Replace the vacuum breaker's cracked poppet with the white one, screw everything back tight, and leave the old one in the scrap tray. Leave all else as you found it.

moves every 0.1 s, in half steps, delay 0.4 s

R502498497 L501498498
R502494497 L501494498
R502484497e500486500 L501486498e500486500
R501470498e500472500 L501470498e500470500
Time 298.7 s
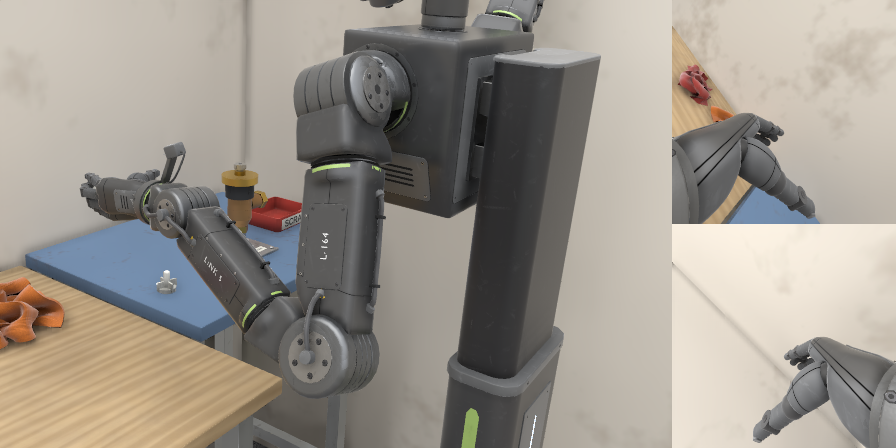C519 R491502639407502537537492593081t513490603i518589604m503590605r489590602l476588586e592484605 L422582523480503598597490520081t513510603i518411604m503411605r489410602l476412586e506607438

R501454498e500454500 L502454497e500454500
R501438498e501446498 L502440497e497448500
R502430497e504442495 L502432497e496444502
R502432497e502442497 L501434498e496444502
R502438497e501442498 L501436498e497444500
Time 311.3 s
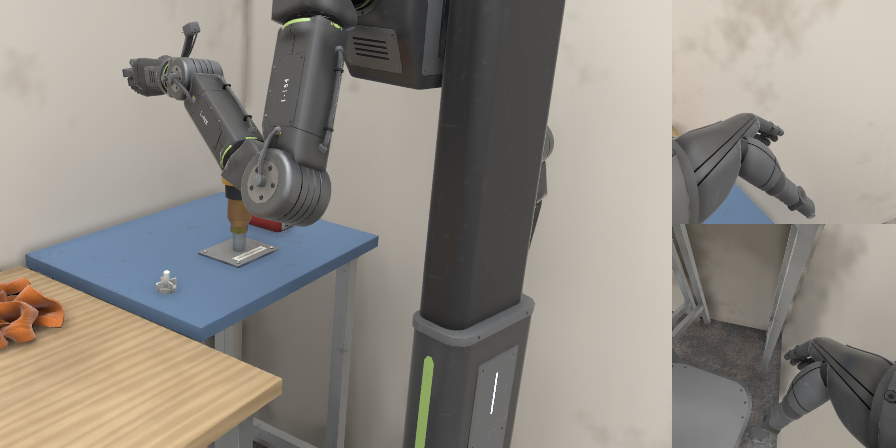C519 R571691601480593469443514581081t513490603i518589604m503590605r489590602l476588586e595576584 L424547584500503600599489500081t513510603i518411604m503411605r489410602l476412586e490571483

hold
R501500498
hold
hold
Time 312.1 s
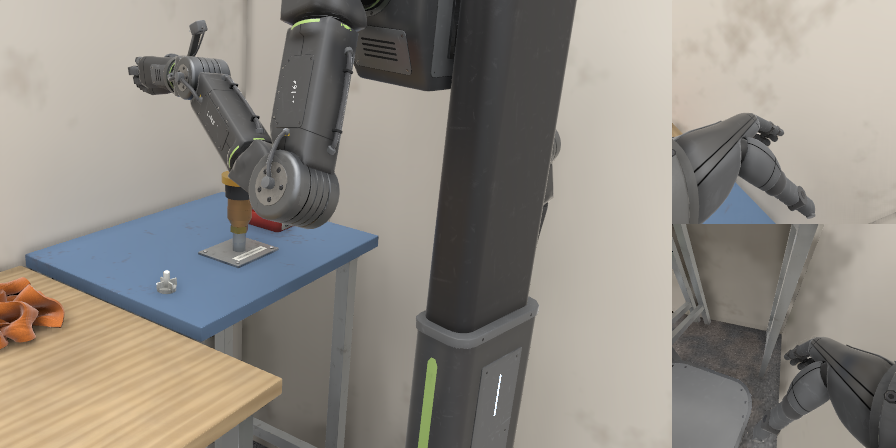C519 R573691600479593470443513581081t513490603i518589604m503590605r489590602l476588586e595576584 L427546582500503600599490500081t513510603i518411604m503411605r489410602l476412586e491571482

L499500502
L507496515499506504500
L520488537497514510500e479504515
L539478562496526519500e461506526
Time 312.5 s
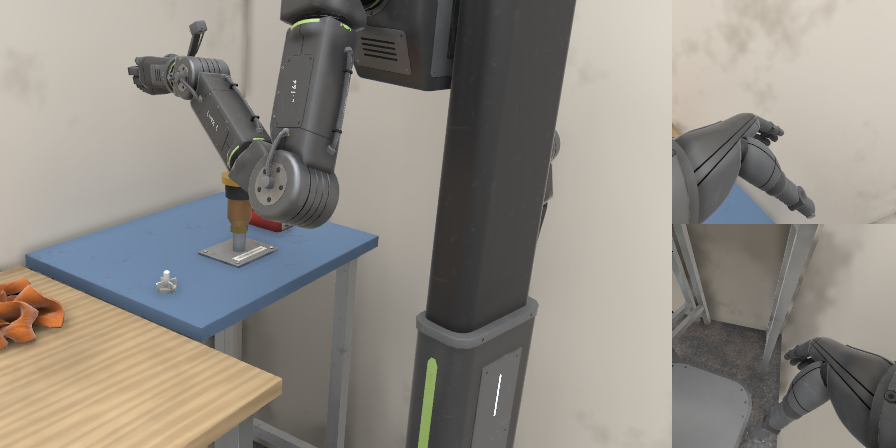C519 R573691600479593470443513581081t513490603i518589604m503590605r489590602l476588586e595576584 L427546582500503600599490500081t513510603i518411604m503411605r489410602l476412586e491571482

L562466589493538530500e444508541
L588456610491550543500e425506552
L616448623491562557500e406500563
L641446626489572573500e390490574
L666450619488580588500e376476580
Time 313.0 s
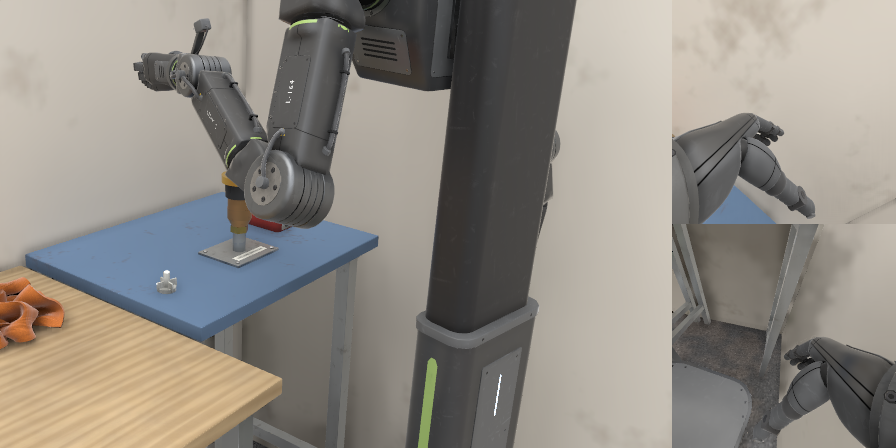C519 R573691600479593470443513581081t513490603i518589604m503590605r489590602l476588586e595576584 L430544586506504600600494494081t513510603i518411604m503411605r489410602l476412586e488572484

L682462604490584603500e365460585
L691482581493588616500e358442585
L686508553495592627500e356422584
L669536526499594635500e357402579
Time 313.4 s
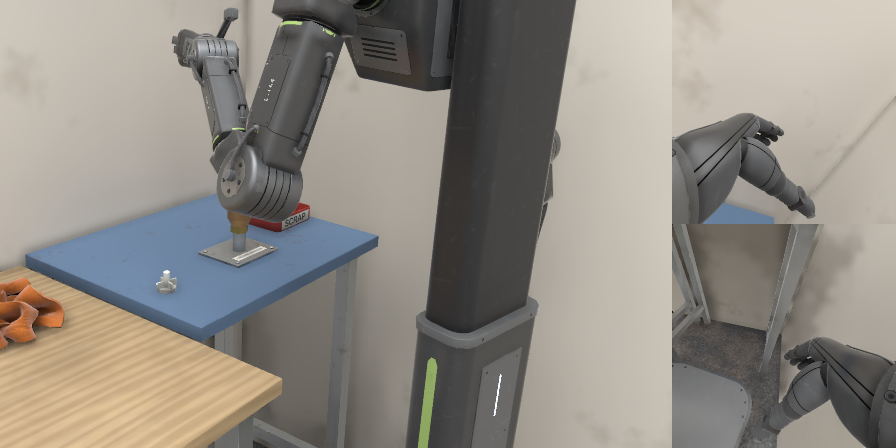C519 R573691600479593470443513581081t513490603i518589604m503590605r489590602l476588586e595576584 L446537604532514594592519466081t513510603i518411604m503410605r489410602l476412586e476573494

L640564497501594639500e363382571
L599588475503594640500e371368560
L553606457503592636500e383356546
L508612444504588628500e398350532
